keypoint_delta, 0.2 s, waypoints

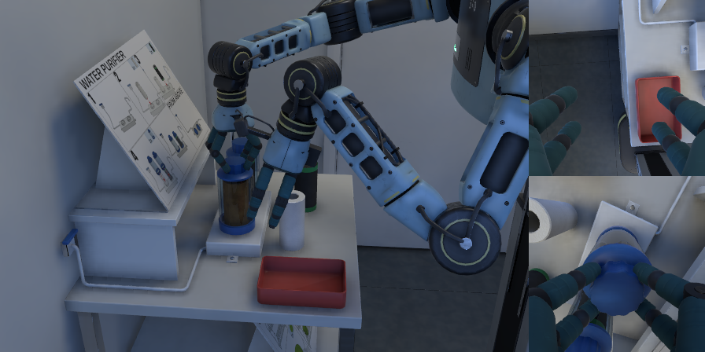R -70 517 1095, 0 100 0, -95 0 -30, 27, tips 20 -21 130, 19 22 130, -19 23 131, -19 -22 130. L 0 459 813, -30 95 5, 18 0 98, 70, tips 19 43 131, 19 -43 131, -19 -43 131, -19 43 131. Base. Camera 1496, -1 45 89, 100 1 0

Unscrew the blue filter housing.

R500499499506500500495500501t499496500i500504500m500504500r500497500 L501500499499500496501500505t500500500m500500500r500500500 B500501500
